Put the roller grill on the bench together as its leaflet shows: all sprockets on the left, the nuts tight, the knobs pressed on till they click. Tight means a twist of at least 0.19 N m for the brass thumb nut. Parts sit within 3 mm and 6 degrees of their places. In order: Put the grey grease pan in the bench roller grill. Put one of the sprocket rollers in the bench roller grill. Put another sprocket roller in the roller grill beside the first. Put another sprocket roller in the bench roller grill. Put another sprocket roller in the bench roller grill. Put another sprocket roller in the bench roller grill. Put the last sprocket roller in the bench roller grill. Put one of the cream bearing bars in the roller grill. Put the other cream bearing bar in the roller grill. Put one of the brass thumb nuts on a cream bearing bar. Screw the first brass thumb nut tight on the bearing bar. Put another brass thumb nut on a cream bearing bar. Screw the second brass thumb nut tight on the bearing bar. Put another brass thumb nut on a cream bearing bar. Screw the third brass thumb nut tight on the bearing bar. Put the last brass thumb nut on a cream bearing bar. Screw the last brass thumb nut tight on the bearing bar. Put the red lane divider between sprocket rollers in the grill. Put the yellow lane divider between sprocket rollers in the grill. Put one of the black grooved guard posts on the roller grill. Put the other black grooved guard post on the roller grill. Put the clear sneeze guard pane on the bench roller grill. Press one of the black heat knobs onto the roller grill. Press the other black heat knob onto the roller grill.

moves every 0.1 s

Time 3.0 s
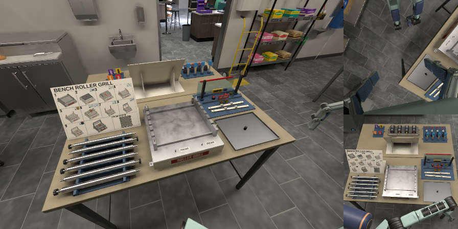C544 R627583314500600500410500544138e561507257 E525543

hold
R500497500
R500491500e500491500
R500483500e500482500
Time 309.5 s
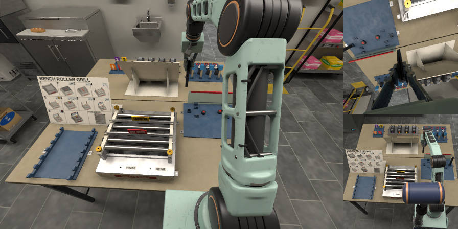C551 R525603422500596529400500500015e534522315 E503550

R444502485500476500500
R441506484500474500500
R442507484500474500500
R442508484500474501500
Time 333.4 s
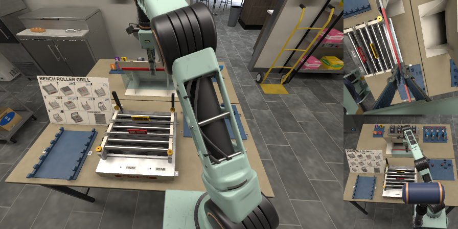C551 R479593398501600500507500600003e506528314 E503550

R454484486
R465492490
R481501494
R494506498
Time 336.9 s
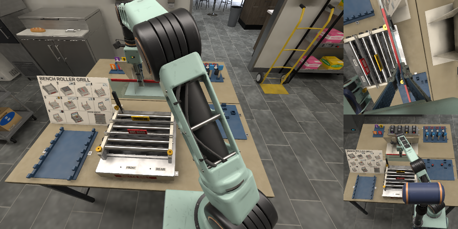C551 R466608394499600501506499600003e500529312 E503550

R500529500
R500525500
R500519499
R500513500
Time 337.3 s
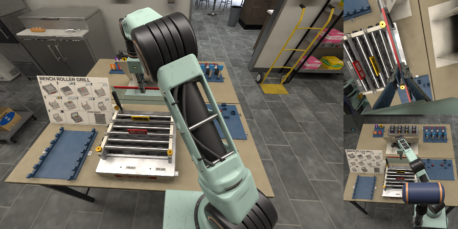C551 R466618394500600501506499600003e499531313 E503550

R500509500
R500505500
hold
hold
R500502499500500500514
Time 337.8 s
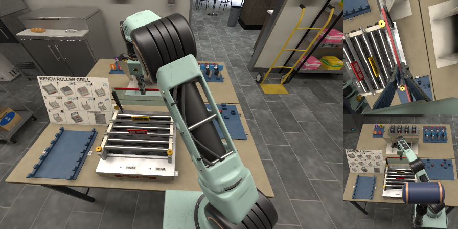C551 R466620394500600501506499600003e498531313 E503550

hold
hold
hold
R500497501
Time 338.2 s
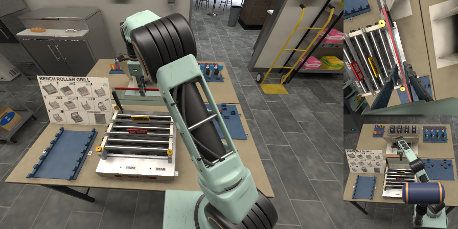C551 R466620393500600501506499600020e498531313 E503550

R500484501
R501469501500499500500
R504456501500498500500
R509456503500495500503
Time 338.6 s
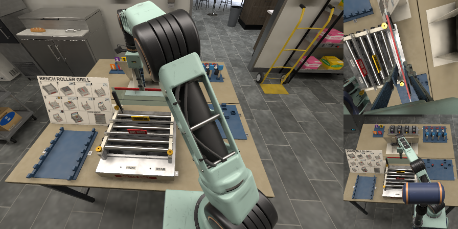C551 R466608394499600501505499600020e500529312 E503550

R525483509500486500500
R540513515499476500505
R551521520499471500500
R555515521500468500500
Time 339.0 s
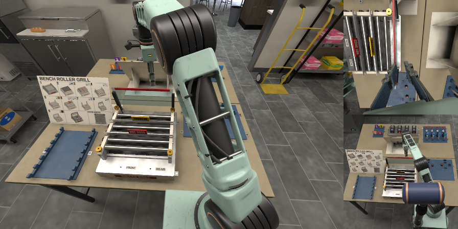C551 R482608399499600501474499597025e508528315 E503550

R552517518500469500500
R550526517500471500504
R548533517500472500500
R548535514500472500503
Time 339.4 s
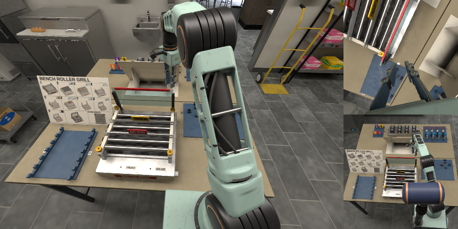C551 R504618407499600500435500576029e518530321 E503550

R547534508501473500500
R549534503501472500500
R550534499500472500500
R549533497500473499504
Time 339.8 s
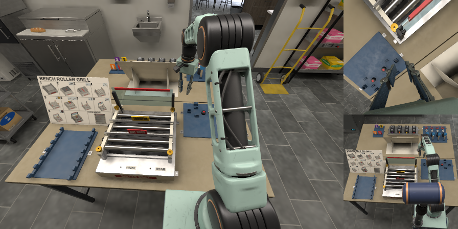C551 R525633408499600500410499544032e529533326 E503550

R550534497501472499500
R549533497501472500503
R551534496500472500500
R548533497500474500500
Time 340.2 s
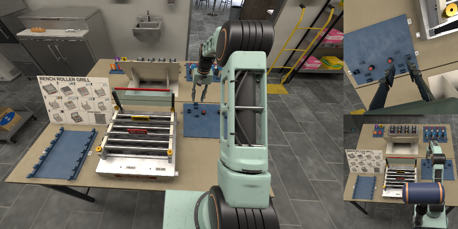C551 R547648407500600500400500504039e541537329 E503550

R538530498501479500500
R524524499501486500500
R512518499500493500500
R504512500
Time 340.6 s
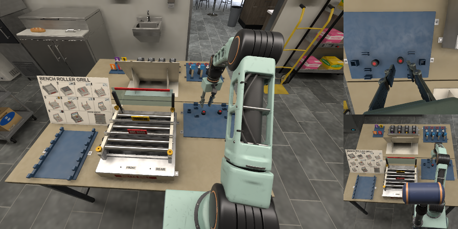C551 R559659406499600500402499481039e550542332 E503550

R500507500
R499504499
hold
hold
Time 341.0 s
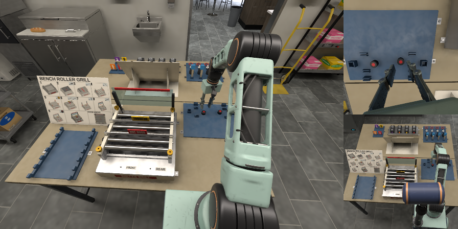C551 R559661405500600500402500481039e550543333 E503550

hold
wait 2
R501509501
R501518502
R500524501
